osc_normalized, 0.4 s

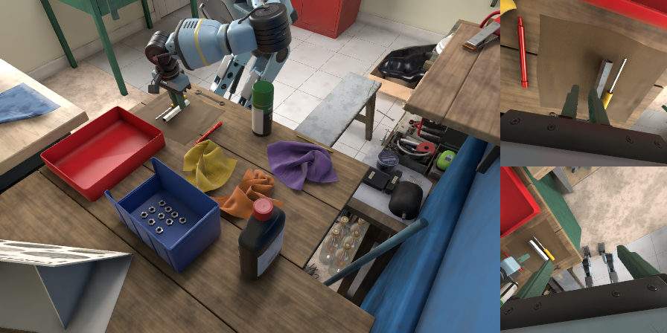R 497 41 293, 0 0 -100, 0 -100 0, 110. L 441 320 67, -11 -5 -99, 31 -95 1, 18. Base. Camera 775 1162 750, -39 -53 -75, -80 60 -1

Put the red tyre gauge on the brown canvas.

[0.000, 0.000, 0.000, 0.000, 0.000, 0.000, -1.00, -0.116, 0.452, 0.013, 0.041, -0.121, -0.020, 0.61, 0.000, 0.000, 0.000]
